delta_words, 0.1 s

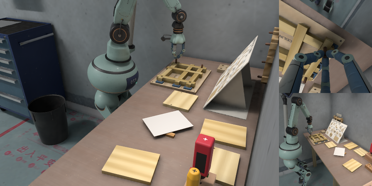R 224 531 1431, 0 100 0, 48 0 87, 5, tips 0 -12 146, 8 5 146, -9 5 146. Base. Camera 620, -1 48 87, 100 2 0

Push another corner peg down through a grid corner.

R down 3 close 4t500514492i482489487m518489487 B500500500
